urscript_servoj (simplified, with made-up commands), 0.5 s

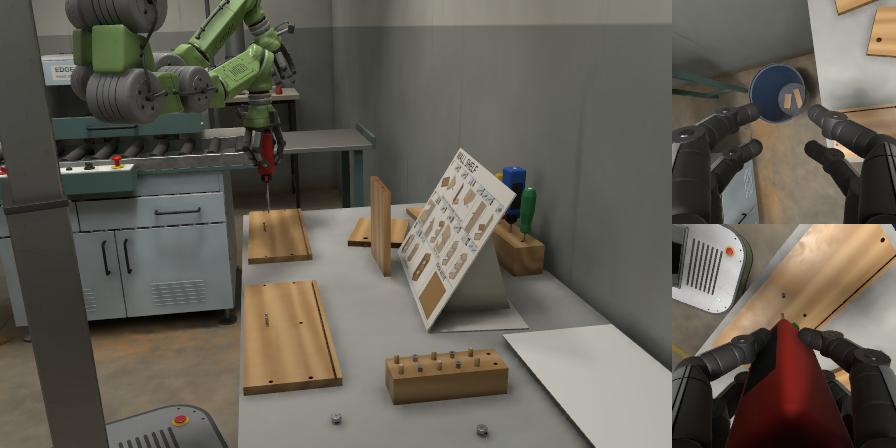R joints -39 -10 86 27 44 -128 60, 437 84 216, 2 -1 -100, 91 41 2, 20, tips 19 -17 144, 18 19 145, -18 17 145, -18 -16 144. L joints 10 -7 89 51 47 -129 94, 598 291 413, 49 8 -87, -45 -83 -33, 40, tips 18 28 147, 18 -28 147, -18 -27 147, -18 28 147. Torso joints 779. Base. Camera -122 -1397 553, 43 85 -31, 88 -47 -3
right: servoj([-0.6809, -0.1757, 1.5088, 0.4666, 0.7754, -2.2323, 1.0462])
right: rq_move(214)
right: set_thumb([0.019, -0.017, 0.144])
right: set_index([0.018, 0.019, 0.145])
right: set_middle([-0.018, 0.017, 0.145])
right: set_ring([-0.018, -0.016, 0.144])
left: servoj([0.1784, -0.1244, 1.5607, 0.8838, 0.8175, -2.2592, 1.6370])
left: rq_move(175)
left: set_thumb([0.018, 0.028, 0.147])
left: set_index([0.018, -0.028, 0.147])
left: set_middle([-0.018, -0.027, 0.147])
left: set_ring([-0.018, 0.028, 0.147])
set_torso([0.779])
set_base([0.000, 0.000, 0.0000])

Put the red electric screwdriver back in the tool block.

right: servoj([-0.5257, -0.3097, 1.6754, 0.4699, 0.8187, -2.2952, 1.1591])
right: rq_move(244)
right: set_thumb([0.018, 0.014, 0.125])
right: set_index([0.018, -0.029, 0.111])
right: set_middle([-0.017, -0.028, 0.113])
right: set_ring([-0.018, 0.029, 0.111])
left: servoj([0.1782, -0.1262, 1.5603, 0.8856, 0.8166, -2.2581, 1.6366])
set_base([0.000, 0.000, 0.0003])
